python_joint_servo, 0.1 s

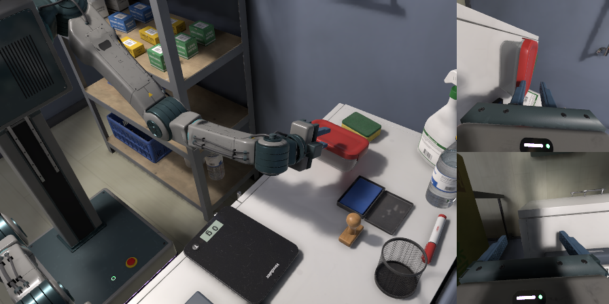R joints 48 0 68 0 -116 0, 725 -240 34, 0 0 -100, 0 100 0, 110. L joints 53 2 51 -65 -91 -7, 780 450 112, 6 91 -40, -10 40 91, 29. Torso joints 716. Camera 1151 -204 796, -54 48 -69, 73 67 -11
right.servo_j([0.836, 0.000, 1.188, 0.000, -2.020, 0.000])
right.gripper.move(0.110)
left.servo_j([0.924, 0.030, 0.882, -1.134, -1.592, -0.121])
left.gripper.move(0.029)
torso.move(0.716)

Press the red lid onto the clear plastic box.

left.servo_j([0.922, 0.085, 0.991, -0.906, -1.614, -0.110])
left.gripper.move(0.034)
